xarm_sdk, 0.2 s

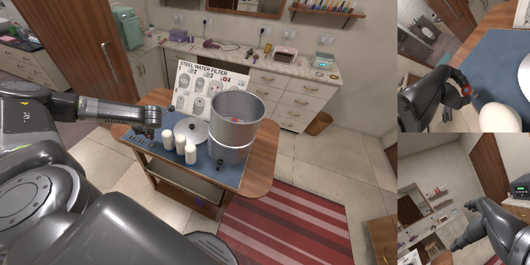R 280 -369 1372, 75 60 -29, 67 -67 32, 96, tips 15 -12 123, 21 106 124, 4 106 125, -13 107 122, -28 104 102. L 350 508 910, -3 3 -100, -22 -97 -2, 26, tips 15 -25 124, 24 -66 126, 6 -65 125, -10 -42 57, -22 -41 51. Base. Head 30 48. Camera 58 73 1472, 58 32 -75, 50 -87 2
right.set_servo_cartesian([280.2, -368.7, 1372.5, 132.7, -64.2, 88.9])
right.set_gripper_position(850)
right.move_thumb(15.0, -12.1, 123.1)
right.move_index(21.1, 105.7, 124.2)
right.move_middle(4.0, 106.4, 125.3)
right.move_ring(-12.5, 106.7, 121.6)
right.move_little(-28.1, 104.4, 102.2)
left.set_servo_cartesian([350.1, 507.9, 910.4, -178.8, 2.0, -12.8])
left.set_gripper_position(228)
left.move_thumb(14.7, -25.1, 124.2)
left.move_index(24.0, -66.1, 125.6)
left.move_middle(6.1, -65.4, 125.1)
left.move_ring(-10.0, -41.8, 56.7)
left.move_little(-21.5, -41.1, 51.2)
base.move(0.0, 0.0, 0.0)
head.move(29.9, 48.1)

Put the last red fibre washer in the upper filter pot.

right.set_servo_cartesian([280.4, -369.0, 1372.7, 133.0, -64.2, 88.7])
right.move_thumb(14.9, -12.0, 123.1)
right.move_index(21.1, 105.6, 124.2)
right.move_ring(-12.6, 106.7, 121.6)
left.set_servo_cartesian([366.9, 493.8, 961.7, -175.7, 4.2, -21.5])
left.set_gripper_position(97)
left.move_thumb(16.6, -35.6, 121.7)
left.move_index(23.3, -60.9, 124.2)
left.move_middle(6.1, -61.0, 123.5)
left.move_ring(-10.2, -42.5, 56.1)
left.move_little(-21.1, -41.1, 51.1)
base.move(-0.2, -0.1, 0.0)
